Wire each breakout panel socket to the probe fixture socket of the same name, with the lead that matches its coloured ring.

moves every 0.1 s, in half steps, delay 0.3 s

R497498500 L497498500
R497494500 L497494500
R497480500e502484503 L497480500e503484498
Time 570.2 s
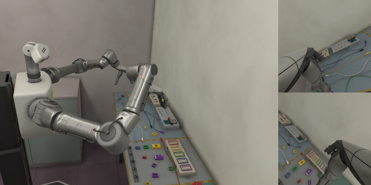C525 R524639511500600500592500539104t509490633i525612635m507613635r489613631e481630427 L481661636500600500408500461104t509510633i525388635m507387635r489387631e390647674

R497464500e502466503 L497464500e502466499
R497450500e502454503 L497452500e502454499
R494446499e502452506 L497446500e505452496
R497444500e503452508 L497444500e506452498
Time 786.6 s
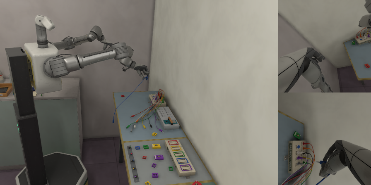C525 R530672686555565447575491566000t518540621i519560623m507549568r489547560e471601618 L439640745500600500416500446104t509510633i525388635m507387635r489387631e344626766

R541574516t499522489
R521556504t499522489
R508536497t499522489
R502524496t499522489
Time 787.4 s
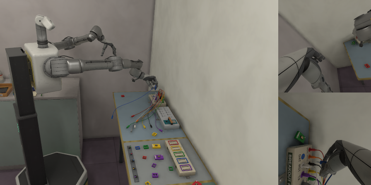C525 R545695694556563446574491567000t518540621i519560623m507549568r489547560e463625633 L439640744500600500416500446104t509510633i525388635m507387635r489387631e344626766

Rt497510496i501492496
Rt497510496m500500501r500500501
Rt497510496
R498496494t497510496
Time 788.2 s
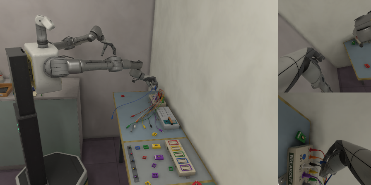C525 R546695694556563447574491567000t518539621i519560623m507549568r489547560e462626633 L439640745500600500416500446104t509510633i525388635m507387635r489387631e344626766

Rt497510496
Rt497510496
Rt497510496i502491496
R496504501t497510496
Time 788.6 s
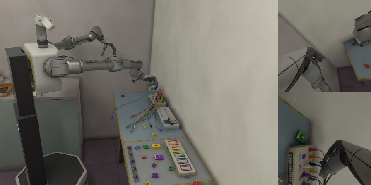C525 R546695693556563447574491567000t518539621i519560623m507549568r489547560e463625633 L439640745500600500416500446104t509510633i525388635m507387635r489387631e344626766

R492514512t496510496
R490524516t497510496
R490530513t496510496
R494530505t496510496
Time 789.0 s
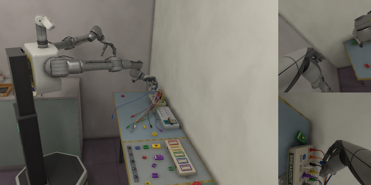C525 R545696694556563446574491567000t518539621i520560624m507549568r489547560e462626634 L439640744500600500416500446104t509510633i525388635m507387635r489387631e344626766

R495524497t497511496i501490495
R495516494t496510496i500491496
R495512494t496510496
R494506492t497510496
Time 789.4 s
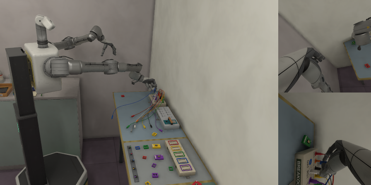C525 R544704698556563446574491566000t518540621i520560624m507549568r489547560e452636642 L439640745500600500416500446104t509510633i525388635m507387635r489387631e344626766

Rt497510496i502491495
Rt497510496
Rt497510496
Rt497510496
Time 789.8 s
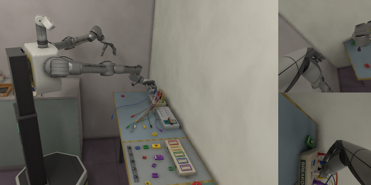C525 R545706698556563446574491567000t518539621i519560624m507549568r489547560e447639646 L439640745500600500416500446104t509510633i525388635m507387635r489387631e344626766

Rt496510496i501491496
R493488495500498497500t496510496
R493474498t497510496e526480484
R491464492500500500500t497510496e537462479
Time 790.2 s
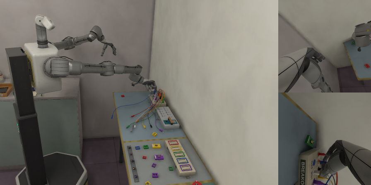C525 R545706698556563446574491567000t518539621i520560623m507549568r489547560e447639646 L439640744500600500416500446104t509510633i525388635m507387635r489387631e344626766

R490452487500500503500t497513495i502489494e540442476
R487436493500496503500t497515494i503486493e541430475
R484422500501492502500t497517492i503484491
R482416504501488502500t498519491i503483490
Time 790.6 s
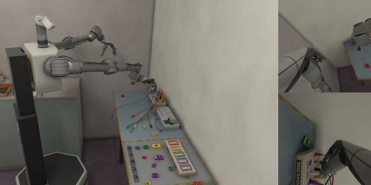C525 R544701698557562447573490567000t518539621i519560623m507549568r489547560e452634642 L439640745500600500416500446104t509510633i525388635m507387635r489387631e344626766

R479416506500484500500t498521490i501482489
R477418510500480500500t499522490i502480488
R476418511500478503500t499523490
R476418514500478503500t499522490
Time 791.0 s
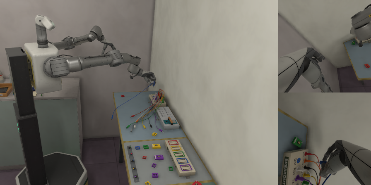C525 R541683699562562452567490574000t518539621i520560623m507549568r489547560e463611633 L439640744500600500416500446104t509510633i525388635m507387635r489387631e344626766

R476420514500476500500t499522489i503480487
R474420516500476500500t503523490i504478486
R476422514501478502500t503523490
R477424516501480502500t502523490
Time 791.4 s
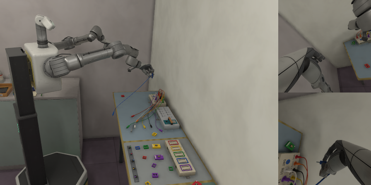C525 R537668703568563462555491583000t518540621i520560623m507549568r489547560e466598627 L439640744500600500416500446104t509510633i525388635m507387635r489387631e344626766

R477428513500484500500t503523490
R479436512500486500500t502522491i504479487
R483446511500490500500t501516494i503484491m500500499r500500499
R485456507500494500500t501511496i502489494
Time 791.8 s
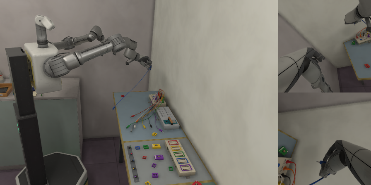C525 R532652707573563473541491591000t518540622i519560624m507549568r489547560e466585621 L439640744500600500416500446104t509510633i525388635m507387635r489387631e344626766

R491468502500496500500t501511496
R496484498t501511496
Rt501511496
hold
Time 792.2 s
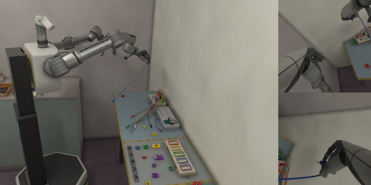C525 R528641710575562478534491594000t518540622i520560624m507549567r489547559e465578618 L439640745500600500416500446104t509510633i525388635m507387635r489387631e344626766

R499498498
hold
hold
hold
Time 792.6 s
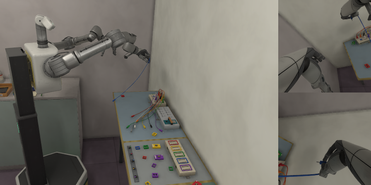C525 R528640710575562479534491594000t518540622i520560624m507549567r489547559e465577617 L439640745500600500416500446104t509510633i525388635m507387635r489387631e344626766

hold
R511492481
R522486470
R531480462
R535478457
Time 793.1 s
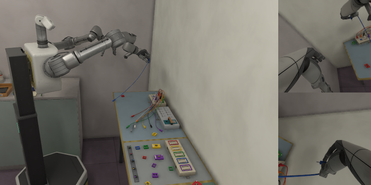C525 R528640710575562479534491594000t518540622i520560624m507549567r489547559e465577617 L439640745500600500416500446104t509510633i525388635m507387635r489387631e344626766

R533480458
R530482464
R525484467
R520488474
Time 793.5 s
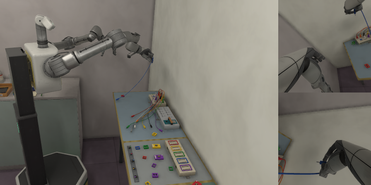C525 R536636702575562479534491594000t518540622i520560624m507549567r489547559e468576611 L439640744500600500416500446104t509510633i525388635m507387635r489387631e344626766

R510492484
hold
hold
hold
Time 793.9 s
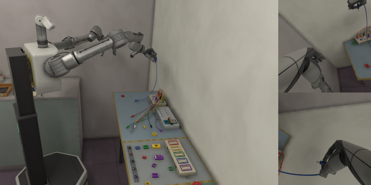C525 R541634696575562479534491594000t518540622i520560624m507549567r489547559e469575605 L439640744500600500416500446104t509510633i525388635m507387635r489387631e344626766

hold
hold
R498500497
hold
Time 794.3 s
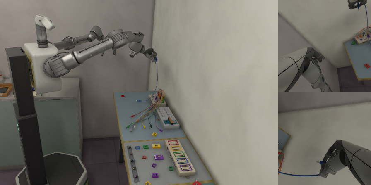C525 R541634696575562479534491594000t518540622i520560624m507549567r489547559e470575604 L439640745500600500416500446104t509510633i525388635m507387635r489387631e344626766

hold
hold
hold
hold
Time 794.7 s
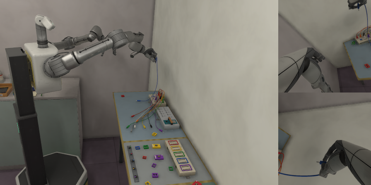C525 R541634696575562479534491594000t518540622i520560624m507549567r489547559e470575604 L439640744500600500416500446104t509510633i525388635m507387635r489387631e344626766

hold
hold
hold
hold
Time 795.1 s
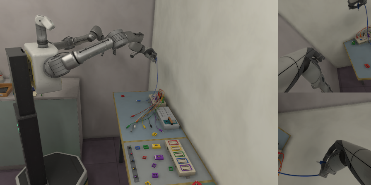C525 R541634696575562479534491594000t518540622i520560624m507549567r489547559e470575604 L439640744500600500416500446104t509510633i525388635m507387635r489387631e344626766

hold
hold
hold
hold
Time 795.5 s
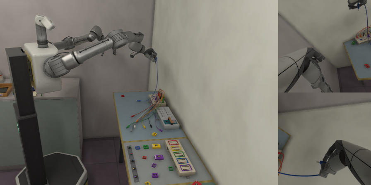C525 R541634696575562479534491594000t518540622i520560624m507549567r489547559e470575604 L439640744500600500416500446104t509510633i525388635m507387635r489387631e344626766

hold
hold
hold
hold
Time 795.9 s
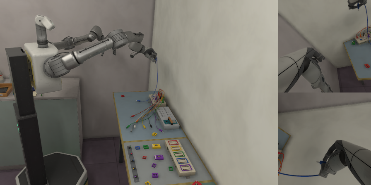C525 R541634696575562479534491594000t518540622i520560624m507549567r489547559e470575604 L439640744500600500416500446104t509510633i525388635m507387635r489387631e344626766

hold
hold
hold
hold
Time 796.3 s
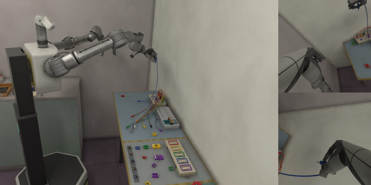C525 R541634696575562479534491594000t518540622i520560624m507549567r489547559e470575604 L439640744500600500416500446104t509510633i525388635m507387635r489387631e344626766

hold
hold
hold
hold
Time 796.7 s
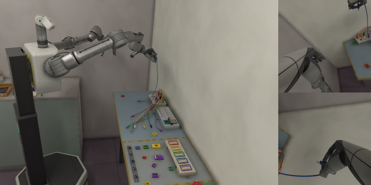C525 R541634696575562479534491594000t518540622i520560624m507549567r489547559e470575604 L439640744500600500416500446104t509510633i525388635m507387635r489387631e344626766

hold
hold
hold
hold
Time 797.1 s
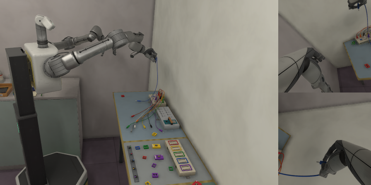C525 R541634696575562479534491594000t518540622i520560624m507549567r489547559e470575604 L439640744500600500416500446104t509510633i525388635m507387635r489387631e344626766

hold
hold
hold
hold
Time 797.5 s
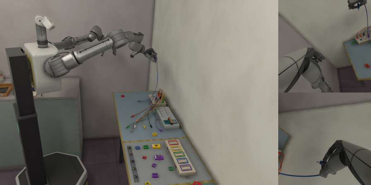C525 R541634696575562479534491594000t518540622i520560624m507549567r489547559e470575604 L439640744500600500416500446104t509510633i525388635m507387635r489387631e344626766

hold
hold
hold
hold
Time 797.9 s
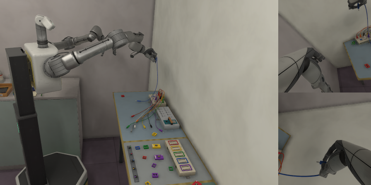C525 R541634696575562479534491594000t518540622i520560624m507549567r489547559e470575604 L439640744500600500416500446104t509510633i525388635m507387635r489387631e344626766

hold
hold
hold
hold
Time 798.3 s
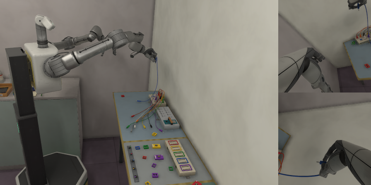C525 R541634696575562479534491594000t518540622i520560624m507549567r489547559e470575604 L439640744500600500416500446104t509510633i525388635m507387635r489387631e344626766

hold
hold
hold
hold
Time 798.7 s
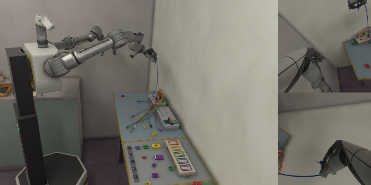C525 R541634696575562479534491594000t518540622i520560624m507549567r489547559e470575604 L439640744500600500416500446104t509510633i525388635m507387635r489387631e344626766

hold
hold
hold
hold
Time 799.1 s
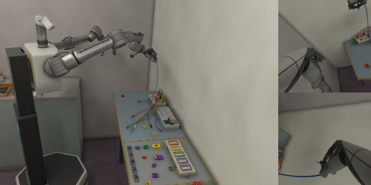C525 R541634696575562479534491594000t518540622i520560624m507549567r489547559e470575604 L439640744500600500416500446104t509510633i525388635m507387635r489387631e344626766

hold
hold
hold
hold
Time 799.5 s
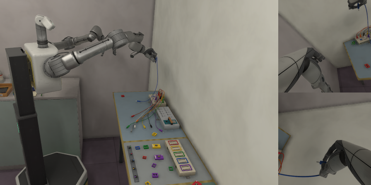C525 R541634696575562479534491594000t518540622i520560624m507549567r489547559e470575604 L439640744500600500416500446104t509510633i525388635m507387635r489387631e344626766

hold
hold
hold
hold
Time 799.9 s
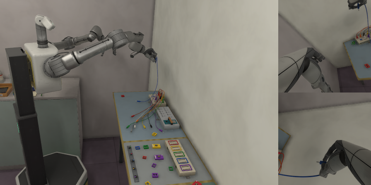C525 R541634696575562479534491594000t518540622i520560624m507549567r489547559e470575604 L439640744500600500416500446104t509510633i525388635m507387635r489387631e344626766

R489482496505502503500
R481464495511502504500
R474448493517504505500
R468444492522506508500
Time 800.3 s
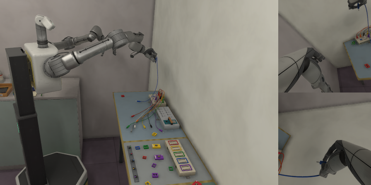C525 R541634696575563479534491594000t518540622i520560624m507549567r489547559e470575604 L439640744500600500416500446104t509510633i525388635m507387635r489387631e344626766

R468440492526508510500
R470442491527508512500
R471440492530508512500
R470442491533510512500
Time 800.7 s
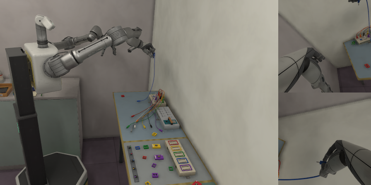C525 R535623696571569485538480590000t518540622i520560624m507549567r489547559e469569599 L439640744500600500416500446104t509510633i525388635m507387635r489387631e344626766

R470442491534510514500
R471442490537510514500
R471446490537510514500
R470448488537510514500
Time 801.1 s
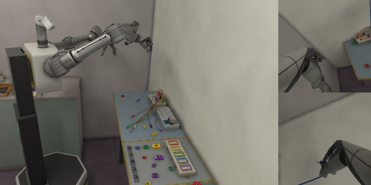C525 R528611695564577498547463580000t518540622i520560624m507549567r489547559e468564592 L439640744500600500416500446104t509510633i525388635m507387635r489387631e344626766

R469448486538512516500
R468450482540512515500
R464454477540512515500
R462460471540510515500
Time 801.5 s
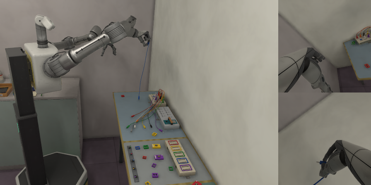C525 R521599694556582516557448564000t518540622i520560624m507549567r489547559e467561583 L439640744500600500416500446104t509510633i525388635m507387635r489387631e344626766

R461466467540512515500t501514495i502487493m500500501r500500501
R460470463538512516500t502516493i503484491
R460476460538510516500t502518492i504482490
R458484457538510516500t502521491i504480488
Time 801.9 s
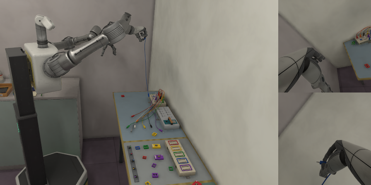C525 R513590690549579537568439541000t518540622i519560624m507549567r489547559e467560574 L439640744500600500416500446104t509510633i525388635m507387635r489387631e344626766

R458490454537512514500t503523489i505479486
R459492451537512514500t503524489i505478486
R457494450537510514500t503524489
R459498448534510514500t503524489e496508460
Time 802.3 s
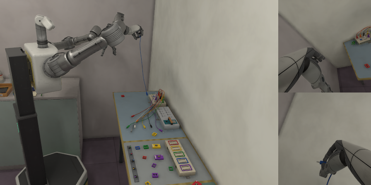C525 R504585682544571556577439516000t518540622i519560624m507549568r489547560e466561563 L439640744500600500416500446104t509510633i525388635m507387635r489387631e344626766

R459500448531510514500t503524489
R457498450530508512500t502524489
R457498450527508512500t502524489
R457498452524508511500t502524489
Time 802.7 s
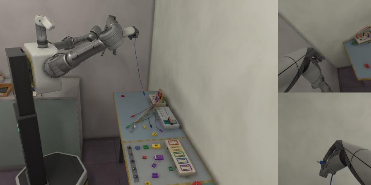C525 R496583672542557570584446494000t518540622i519560624m507549568r489547560e466563553 L439640744500600500416500446104t509510633i525388635m507387635r489387631e344626766

R461500457519506508500t502524489
R467500462515504506500t502524488i505477485
R474498470509504505500t502524488
R479498476505502503500t502524489
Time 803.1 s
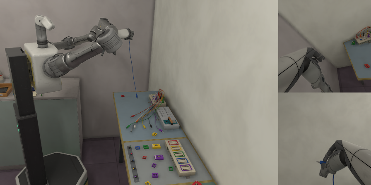C525 R486582660543544579587456478000t518540622i519560624m507549568r489547560e464565544 L439640744500600500416500446104t509510633i525388635m507387635r489387631e344626766

R487498487t502521490i504479487
Rt501516493i503484491m500500499r500500499
R497500500500500500500t501511496i502489494
Rt501511496
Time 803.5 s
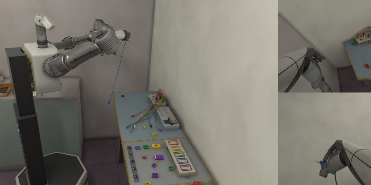C525 R482582656543541581588460474000t518540622i519560624m507549568r489547560e463565540 L439640744500600500416500446104t509510633i525388635m507387635r489387631e344626766

Rt501511496
Rt501511496
Rt501511496m500500501r500500501
Rt501511496
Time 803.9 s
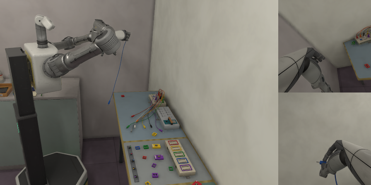C525 R482582656543541581588460474000t518540622i520560624m507549567r489547559e462565540 L439640744500600500416500446104t509510633i525388635m507387635r489387631e344626766

R497498500t501511496
Rt501511496
Rt501511496
Rt501511496
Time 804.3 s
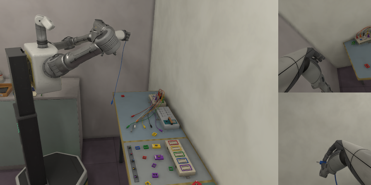C525 R482582656543541581588460474000t518539622i520560624m507549568r489547560e462565540 L439640744500600500416500446104t509510633i525388635m507387635r489387631e344626766

Rt501511496
Rt501511496
Rt501511496
Rt501511496
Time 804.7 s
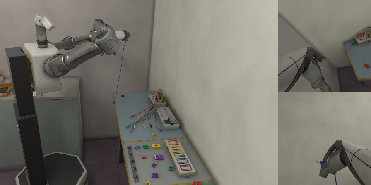C525 R481582656543541581588460474000t518539622i520560624m507549568r489547560e463565540 L439640744500600500416500446104t509510633i525388635m507387635r489387631e344626766

Rt501511496
Rt501511496
Rt501511496
Rt501511496
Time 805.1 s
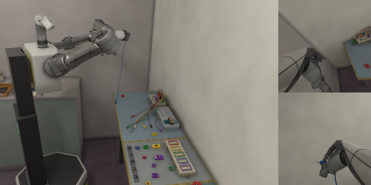C525 R481582656543541581588460474000t518539622i520560624m507549568r489547560e463565540 L439640744500600500416500446104t509510633i525388635m507387635r489387631e344626766

Rt501511496
Rt501511496
Rt501511496
Rt501511496
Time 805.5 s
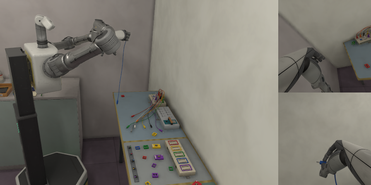C525 R481582656543541581588460474000t518539622i520560624m507549568r489547560e463565540 L439640744500600500416500446104t509510633i525388635m507387635r489387631e344626766

hold
hold
hold
hold
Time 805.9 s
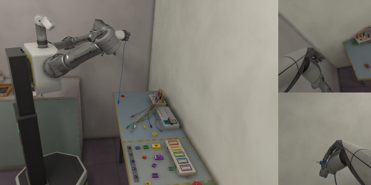C525 R481582656543541581588460474000t518539622i520560624m507549568r489547560e463565540 L439640744500600500416500446104t509510633i525388635m507387635r489387631e344626766

hold
hold
hold
hold
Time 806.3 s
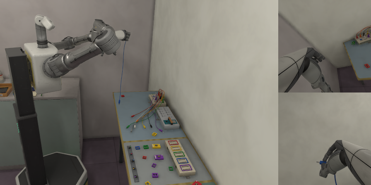C525 R481582656543541581588460474000t518539622i520560624m507549568r489547560e463565540 L439640744500600500416500446104t509510633i525388635m507387635r489387631e344626766

hold
hold
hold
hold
